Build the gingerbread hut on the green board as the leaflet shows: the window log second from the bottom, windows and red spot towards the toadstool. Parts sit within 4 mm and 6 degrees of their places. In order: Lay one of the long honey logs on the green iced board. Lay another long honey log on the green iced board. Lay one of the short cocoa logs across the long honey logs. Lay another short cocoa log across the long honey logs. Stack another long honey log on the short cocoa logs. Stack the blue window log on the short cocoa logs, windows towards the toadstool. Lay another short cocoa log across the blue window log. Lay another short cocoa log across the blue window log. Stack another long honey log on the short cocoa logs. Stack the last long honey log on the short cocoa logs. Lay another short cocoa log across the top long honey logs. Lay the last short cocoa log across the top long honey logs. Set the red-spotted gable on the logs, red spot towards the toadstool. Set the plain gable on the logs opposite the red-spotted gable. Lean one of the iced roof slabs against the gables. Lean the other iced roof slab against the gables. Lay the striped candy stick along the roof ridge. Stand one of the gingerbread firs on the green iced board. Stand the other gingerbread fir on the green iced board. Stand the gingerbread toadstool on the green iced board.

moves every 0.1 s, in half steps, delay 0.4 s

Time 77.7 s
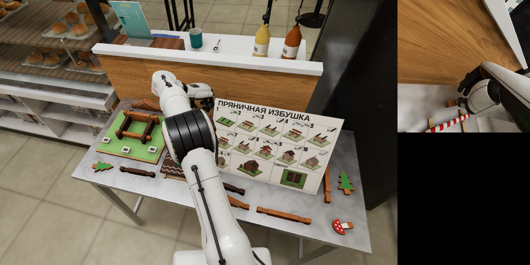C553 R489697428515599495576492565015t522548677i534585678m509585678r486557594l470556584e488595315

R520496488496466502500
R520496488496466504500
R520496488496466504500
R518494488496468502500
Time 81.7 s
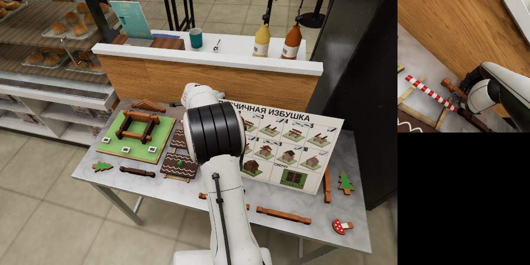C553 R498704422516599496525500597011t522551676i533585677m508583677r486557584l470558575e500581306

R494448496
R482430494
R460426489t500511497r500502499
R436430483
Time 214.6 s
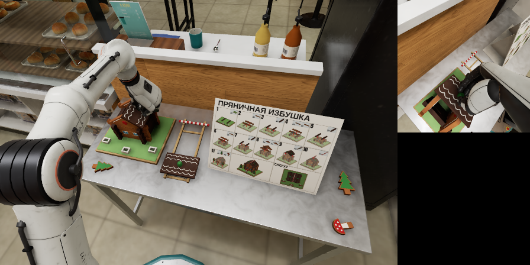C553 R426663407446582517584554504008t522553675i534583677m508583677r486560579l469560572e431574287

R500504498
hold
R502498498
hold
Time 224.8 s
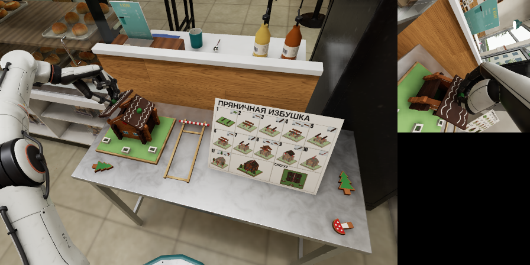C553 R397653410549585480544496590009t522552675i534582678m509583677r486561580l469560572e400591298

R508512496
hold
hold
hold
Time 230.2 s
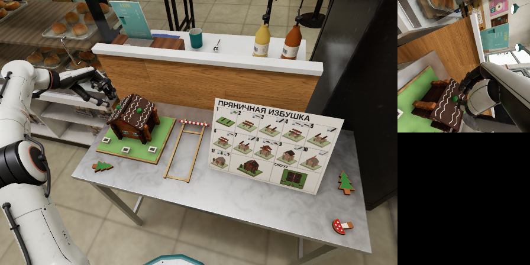C553 R391659416558580486526497596022t521545676i534589678m509588678r486557594l470556584e397595300

Rt501456496i490538495m501488449
Rt500473495i491522495m502500467
Rt500487497i494509497m501502486
Rm500500493
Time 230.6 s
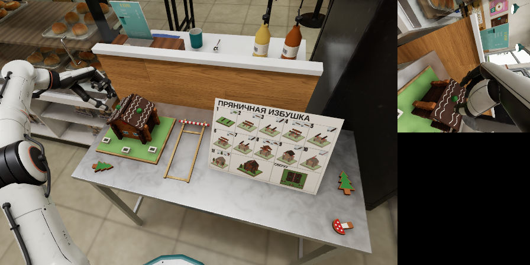C553 R391659416558580486526497596051t521520680i532618682m507567653r486557594l470555585e397595300

Rm500500497
R506488496t500507501i500495502
R512472496t500512501i500489502
R526464498500500502500t500515501i500489502
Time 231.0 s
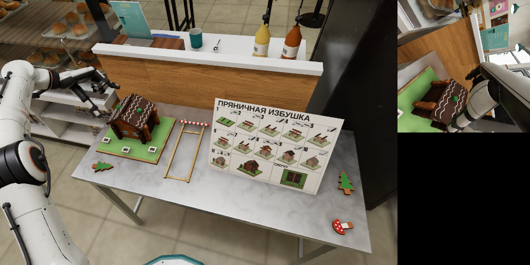C553 R391659416558580486526497596099t521485675i522649676m509562607r486557594l470555585e397595300

R544470497500500504500t500512500i500490500
R558482497502500506500t500512500i500489500
R562494497502500508500t500513500i500490500
R562504497502500510500t500513500i500489500
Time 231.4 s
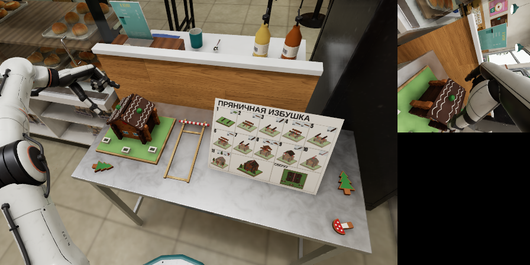C553 R392655416558580487526497596085t522494677i522640678m509562606r486557594l470555585e398594299

R562508497504500512500t500511500i500490500
R564510497504500512500t500509497i500490500
R562514497504498512500t500509492i500489494
R562516497504498512500t500509485i500489488
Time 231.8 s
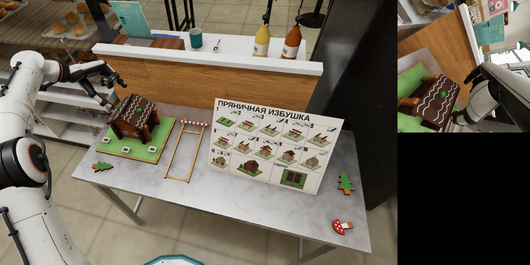C553 R404653416555583487526498596062t522511677i522626678m509562606r486557594l470555585e404587296

R562516495504500514500t500507486i501488480
R562518495502500514500i502490484
R560518497502500512500t502506492i502490491
R560518497504500512500t502511494i501490498
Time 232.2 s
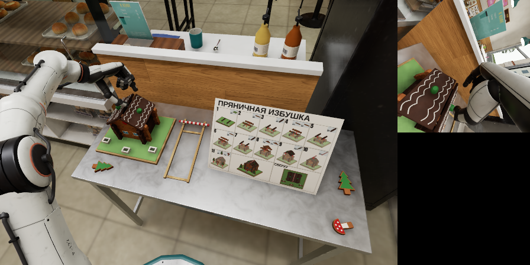C553 R417656416547588489526498597040t522524671i522611675m509562606r486557594l470555585e412581292

R560518497504500512500t502511496i501495500
R562520497504498512500i501495500
R560520497504498512500i500496500
R560520495504500512500i500496500
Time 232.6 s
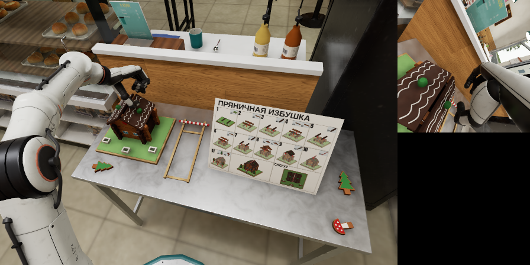C553 R429661416539592491526499597025t523533657i524596656m509562606r486557594l470555585e419577290

R558520497504500512500t500501500
R558522497504500514500t500502500
R560526497504500514500t500500499i501498499
R558526497504500512500t500505498i501494498m500500497r500500497l500500497
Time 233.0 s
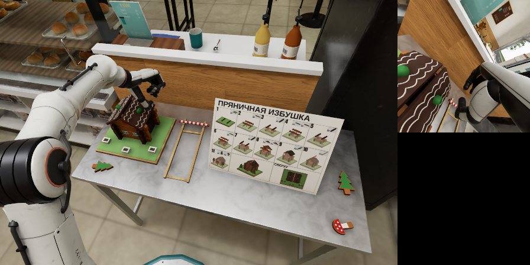C553 R442666416530595493525499597012t525542654i525590656m509562605r486557594l470555585e426574288

R556528495502500512500t500501500i500499500m499500500r499500500l501500500
R552530495504498512500t500505499i500497499m500500498r500500498l500500499
R552532497504498512500t499499501i499503501m500500502r500500502l500500502
R552536497504500512500t500499501r500500501
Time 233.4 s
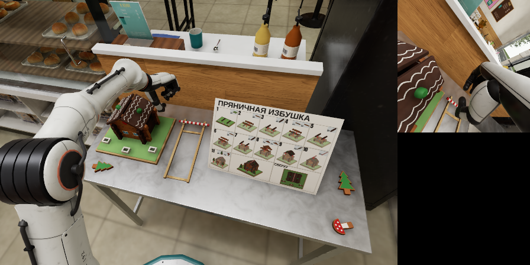C553 R454672416521598495525499597010t525543654i525588656m509562605r486557594l470555584e432574287

R550538497504500512500
R546540495504500512500
R542544495504500512500
R536546498502500510500
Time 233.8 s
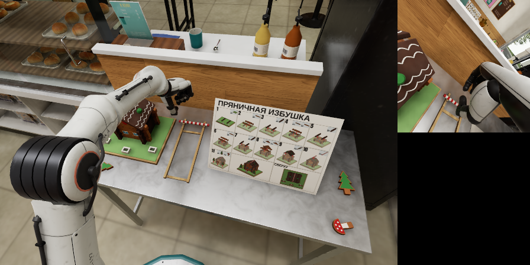C553 R465679416512599497524500597006t524546654i525587656m509561604r486557593l470555584e438575289

R530552498502500508500
R522550498504500506500
R516546496
R508538498502500502500
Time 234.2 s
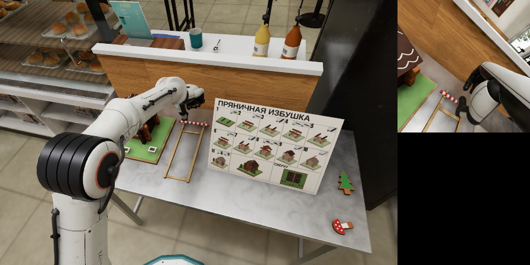C553 R474689415503600499524500597008t525545654i525588656m509562605r486557594l470555585e445579292

R502530498
R500518498
R500506496
hold
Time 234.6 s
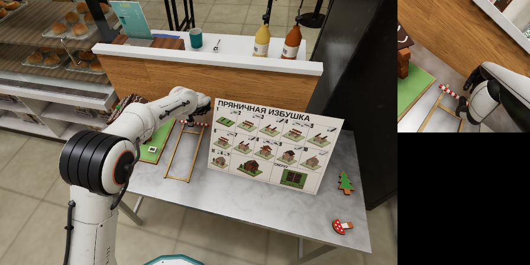C553 R478700415499600500524500597008t525545654i525588656m509562605r486557594l470555585e449583296

R500498498
hold
hold
hold
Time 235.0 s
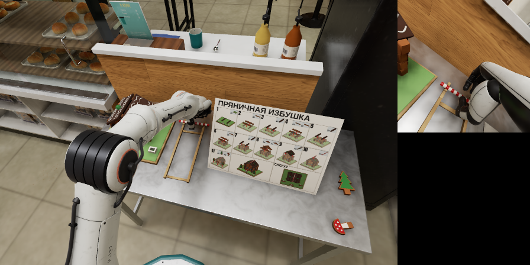C553 R479703415499600500524500597008t525545654i525588656m509562605r486557594l470555585e450585297

R496498498
hold
hold
R500496500
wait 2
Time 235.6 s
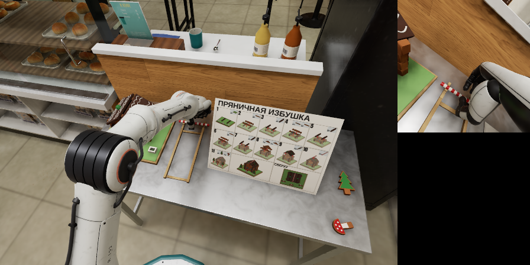C553 R478703415499600501524500597008t525545654i525588656m509562605r486557594l470555585e450585297

R498504498
R500510498500498500500
R500518498
R500520498t500503500i500498500
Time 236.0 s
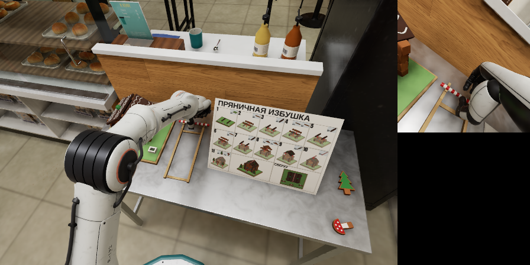C553 R478703416499600501524500597008t525545654i525588656m509562605r486557594l470555585e450585297

R500516498m500500499r500500499l500500499
R500510498t500505499i501496499m500500496r500500497l501500497
Rt500499500i500499500m500501500r499500500l501500500
Rt500501499i500498499m500501500r500500499l501500500
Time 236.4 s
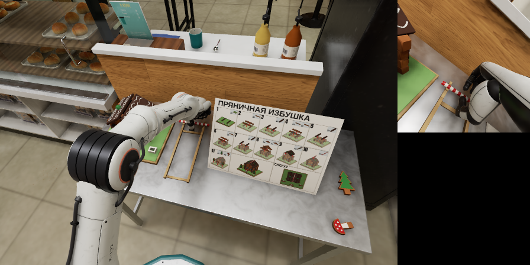C553 R478706416499600500523500597008t525545654i525588656m509562605r486557594l470555585e450586298

Rt500499501i500500501m500500503r500500502l500500502
Rt500501500i500498500m500500501r501500500l500500501
Rt500501501m500500501r500500501
Rt500505500i501495500
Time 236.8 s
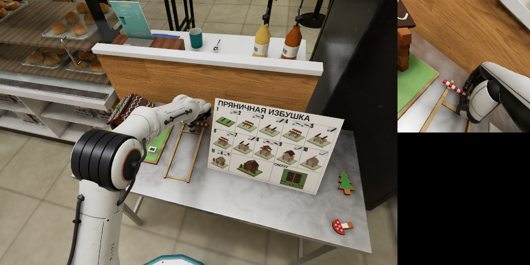C553 R478708416499600500523500597004t525548654i525586656m509562604r486557593l470555583e450587299

hold
Ri500495500
Rt500498500i499500500
Rt500501499i500498499r500500499l500500499
Rt500503498i501496498m500500496r500500496l501501497
Rt500505498i501494497l501501496
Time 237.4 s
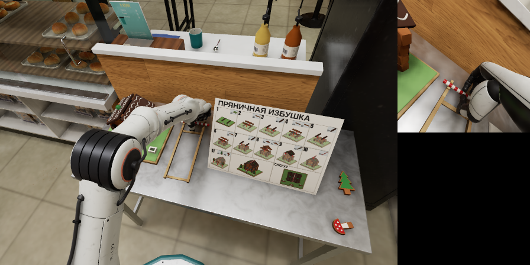C553 R478708416499600500523500597000t525552655i526582657m509562605r486557594l470555585e450587299

Rm500500495r500500496l501501496
Rt501506498i501495498m500500495r500500496l501501496
Rr500500496
Rm500500496r500501496l500501497
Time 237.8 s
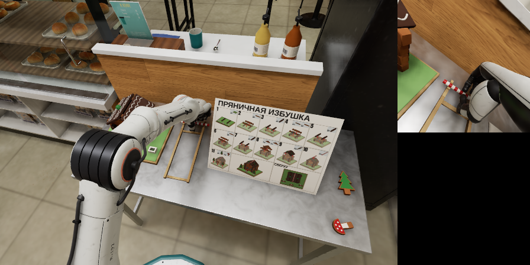C553 R478708416499600500523500597000t525552654i526580657m509562604r486557592l470556583e450587299

R498494498m500500496r500501496l500501497
R498480498m500500496r500501496l500501497
R498460500500498500500m500500496r500501496l500501497
R494440498500488500500i501494498m500501496r499501497l500501497
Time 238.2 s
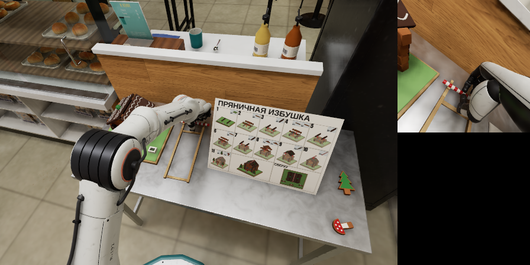C553 R478708416499600500523500597000t525553654i526579656m509562597r486557587l470557578e450587299

R486430498500476500500
R476424498500468500500m500502498r499502499
R466426496498464502500
R458430497498462502500
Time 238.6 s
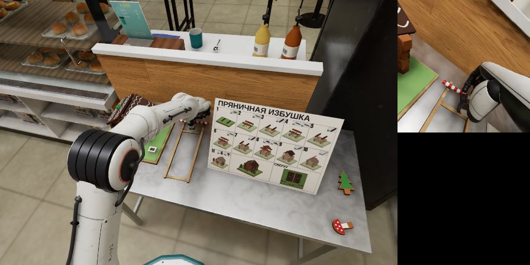C553 R478704416499600501523500597000t525553654i526579656m509562592r486558582l469559574e450586298

R450434497500462502500t501506498r500502499
R444440497500462502500
R440444495500460502500
R436448495498460502500
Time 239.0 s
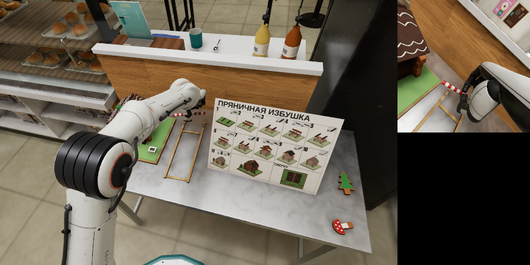C553 R473689415500600500501500600000t525553654i526579657m509564589r486560580l469559573e449581293

R434450495498462502500
R432456495498462502500
R430456495498460502500
R428460495498460504500
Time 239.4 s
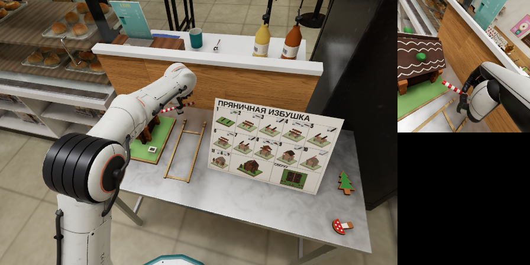C553 R462676415500600500473500596000t525553655i526579657m509564589r486561579l469559572e447578290

R428462493498462504500
R428464493498462502500
R428464495498462502500
R426468495498462502500
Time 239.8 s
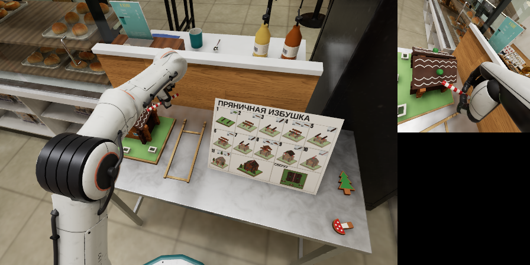C553 R447667414501600500446501584000t525553655i526579657m509564589r486561579l469559572e445578291

R424474495498462502500
R424482493498462502500
R428494493498462502500
R444512495498464502500
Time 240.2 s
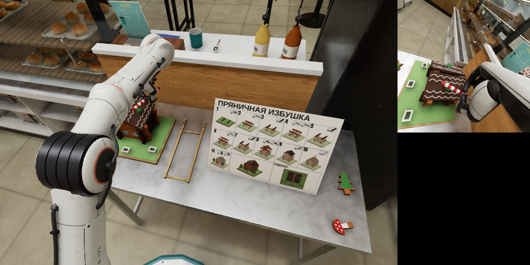C553 R432659413500600500424501566000t525553655i526579657m509564589r486561579l469559572e442581295

R464526496498470502500
R482530498498480502500
R494524498
R498512496500498502500
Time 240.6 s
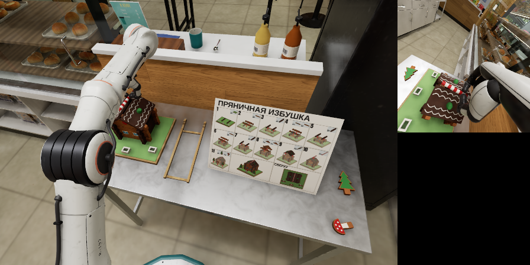C553 R416655412501600499409501541000t525553655i526579657m509564589r486561579l469559572e437586301

R500504496
hold
hold
hold
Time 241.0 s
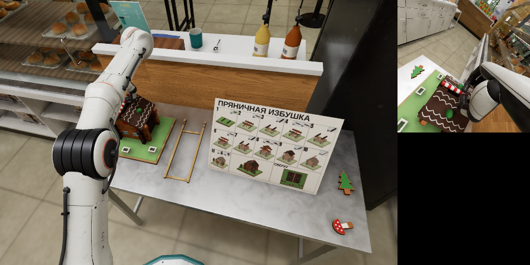C553 R411660412500600499404501527000t525553655i526579657m509564589r486561579l469559572e436592306

hold
hold
R502498496
hold
R502498498
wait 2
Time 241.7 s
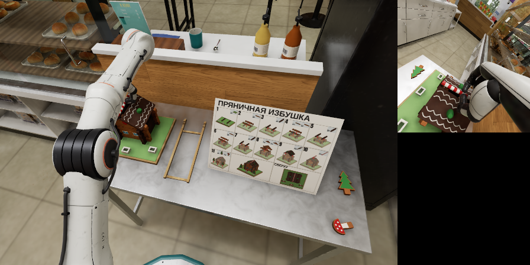C553 R411661412500600499404500527000t525553655i526579657m509564589r486561579l469559572e436592306

R500498498498506500500
R502500500498512500500
R502504500498510500500
R502508498
R500510498
R500512496502500500500
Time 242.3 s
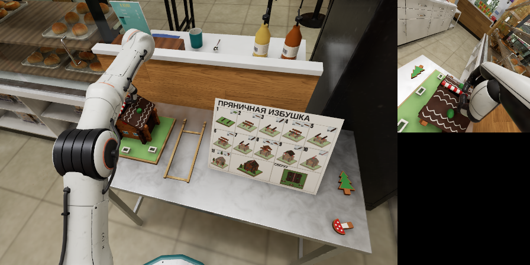C553 R411661412500600498404500528000t525553655i526579657m509564589r486561579l469559572e436592306

R500510496
R500508498
hold
hold
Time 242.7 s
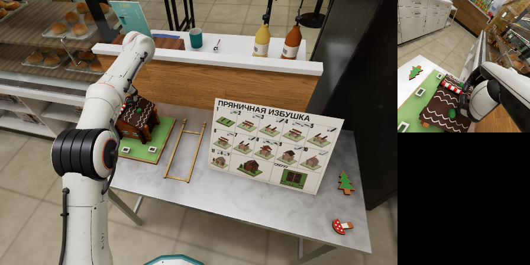C553 R411663412500600497405501533000t525553655i526579657m509564589r486561579l469559572e436591305

Rt501505498i500496498
Rt500502499i500499499
Rt500499500i500501500
hold
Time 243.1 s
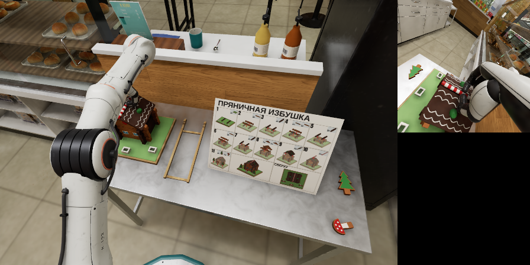C553 R411665412500600497406500533000t525553655i527579657m509564589r486561579l469559572e436591305

Rt500498500i500502500
Rt500497500i500503501
Rt500494500i499508501m500499503r500499502l500499502
Rt500492501i498511501m500499508r500500505
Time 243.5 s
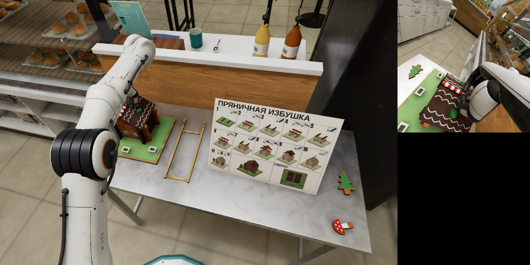C553 R411665412500600497405500533000t525552655i526579656m509564589r486561579l469559572e436591305

Rt500495500i499507500m500499508r500499506l501497507
Rt500499500i500502500m499500509r500495506l501499504
Rm499499508r500496506l501498507
Ri500499500m500499507r500501505l501499506
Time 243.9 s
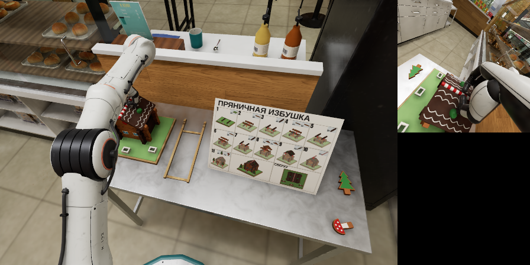C553 R411665412500600497405500533003t525549655i526582657m509564590r486561580l469559573e436591305

Rm500500503r500501505
Rm500500502r500500503
Rl500500501
R502496498r500499501
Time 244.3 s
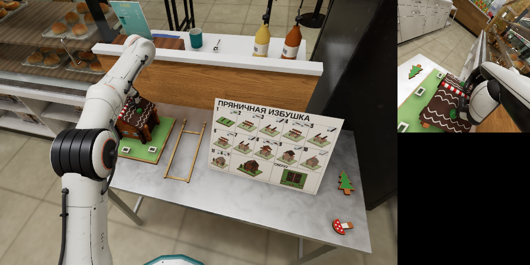C553 R411665412500600497405501533010t525545655i525589657m509563601r486556588l469557579e436591305

R502480498r500500501
R498464494t500497500i499502500
R484456478500502500500t499492499i498508499
R467464456498506502500t499488500i498512499
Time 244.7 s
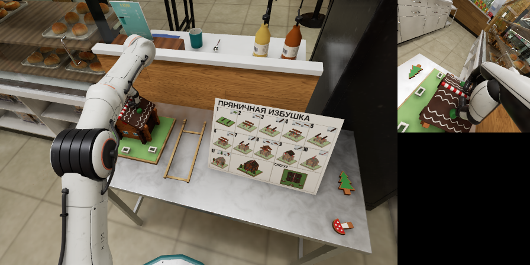C553 R411665412500600497405501533009t524545655i525589657m509562605r486557593l470556584e436591305

R451482437498514502500
R443502427496518504500
R437514421496522504500i500501500
R437518421496524504500
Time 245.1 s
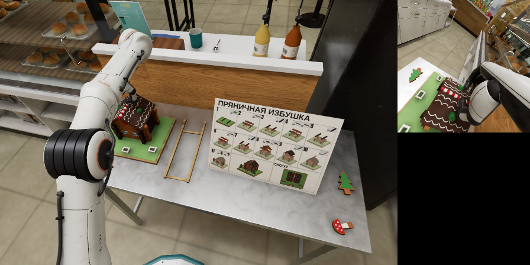C553 R409658409499600497406500534017t524540654i524594656m509562605r486557594l469556585e436588303

R437522417496526506500
R441526421496526506500
R441536425496526506500
R445548429496524506500
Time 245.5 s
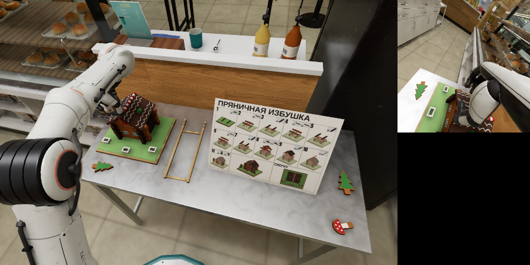C553 R396660394496600495412499548028t523532655i523601656m509562605r486557594l469556585e431574287

R451564437496524506500
R459574447496526506500
R467584456496526506500
R476592466496526506500
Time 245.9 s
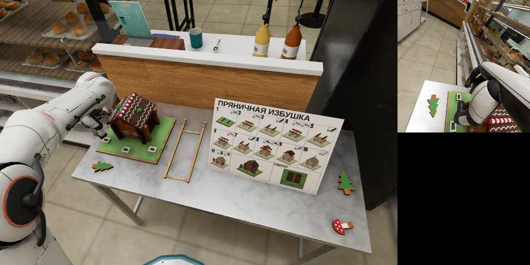C553 R382667377491599493424497564028t523532655i523601656m509562605r486557594l469556585e427565271

R486590478496524506500
R492582486496524506500
R498566492498522504500
R502550496500518504500
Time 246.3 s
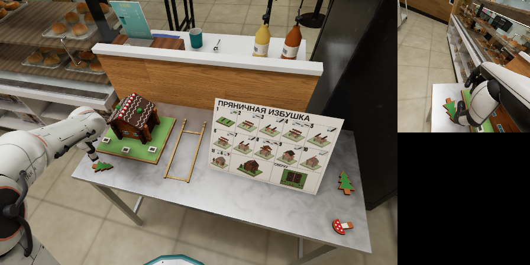C553 R373684366485599492438497578028t523532655i523601656m509562605r486557594l469556585e425563265

R502534498500510502500
R502526498
R500512500
hold
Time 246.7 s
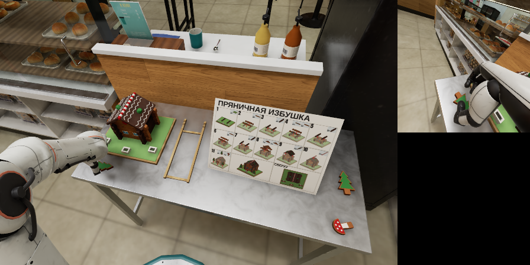C553 R371701363481598492452498588028t523532655i523601656m509562606r486557594l469556585e422566271

hold
hold
hold
R502498500
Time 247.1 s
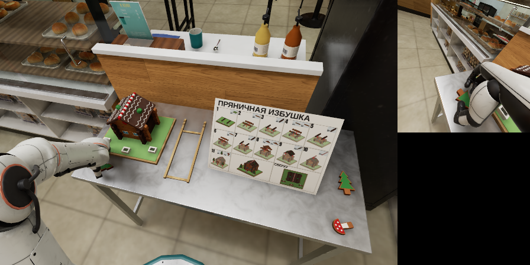C553 R371706363480598492455498589028t523532655i523601656m509562606r486557594l469556585e421567275

R500496502
hold
R502498498
hold
R502498498
R502500498
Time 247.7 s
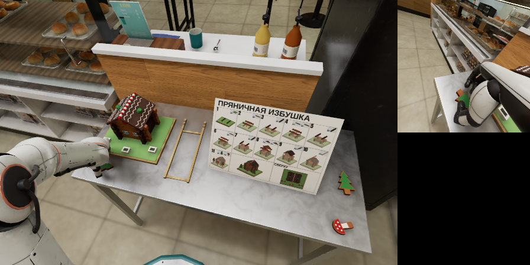C553 R371706364480598492455498589028t523532655i523601656m509562606r486557594l469556585e421567275

R502506498502502502500
R502514498
R502520498
R502520498
R502514498
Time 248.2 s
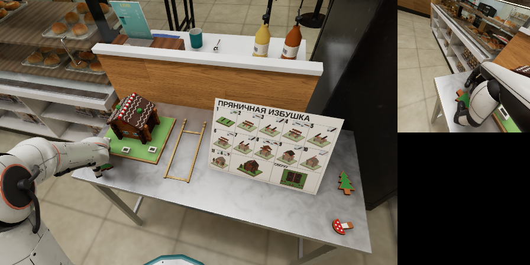C553 R371706363480598492455498589028t523532655i523601656m509562606r486557594l469556585e421567275

R502508498t501508499i501495500
R500504498i501490500
R500502498t500506500i500495500
Ri500495500
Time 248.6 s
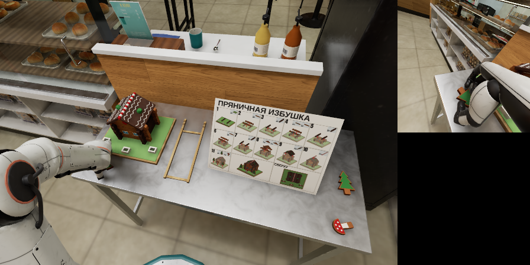C553 R371710363479598493456497590028t523532655i523601656m509562606r486557594l469556585e420569278

Rt499499500i500499499
Rt500502499i501495498m500500497r500500497l501500498
Rt500505498i501493497m500499495r500500496l501501496
Rr500500496
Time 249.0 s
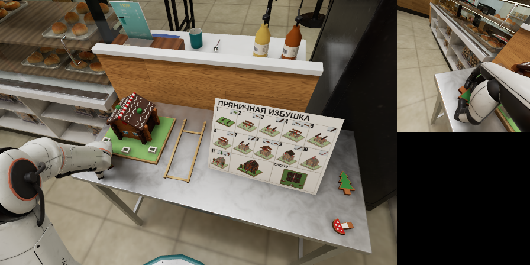C553 R371711363479598493456497590018t524539654i524595657m509562605r486557594l469556585e420569279

R502494500t500508499i501492498m500500495r500500496l501501496
R502486500m500500495r500500496l501501497
R502478498t501505499i501495499r500501496l501501497
R504472496500494500500t501502499i501497499m500500496r500501496l500501497
R510470494500484500500m500500496r499501496l500501497
